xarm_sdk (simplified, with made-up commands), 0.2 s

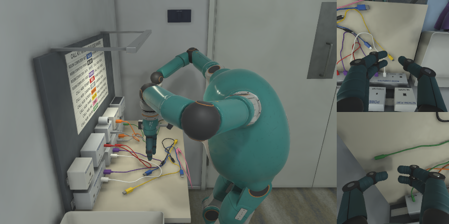R 377 -356 82, 5 -2 -100, 31 95 0, 19, tips 0 -18 129, 12 17 131, -12 17 130. L 363 238 183, 4 0 -100, 1 100 0, 23, tips 0 20 145, 12 -20 146, -12 -19 147. Base. Camera 284 1058 682, 1 -93 -38, -100 -1 -1
right.set_servo_cartesian([377.2, -355.7, 81.6, -180.0, 3.0, 162.0])
right.set_gripper_position(125)
right.move_thumb(0.0, -18.5, 129.3)
right.move_index(11.5, 17.0, 130.9)
right.move_middle(-11.5, 17.4, 130.4)
left.set_servo_cartesian([363.4, 237.6, 182.5, -179.9, 2.1, 179.7])
left.set_gripper_position(154)
left.move_thumb(0.0, 20.5, 145.1)
left.move_index(11.5, -19.9, 146.3)
left.move_middle(-11.5, -19.2, 146.6)
base.move(0.0, 0.0, 0.0)

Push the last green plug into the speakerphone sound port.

right.set_servo_cartesian([369.3, -367.4, 79.9, -180.0, 3.0, 145.3])
right.set_gripper_position(124)
right.move_thumb(0.0, -18.9, 129.7)
right.move_index(11.5, 16.8, 130.9)
right.move_middle(-11.5, 17.9, 130.7)
left.set_servo_cartesian([363.5, 237.7, 182.2, -179.9, 2.1, 179.7])
left.set_gripper_position(156)
left.move_thumb(0.0, 20.6, 145.1)
left.move_index(11.5, -20.0, 146.3)
left.move_middle(-11.5, -19.3, 146.6)
base.move(0.1, 0.0, 0.0)
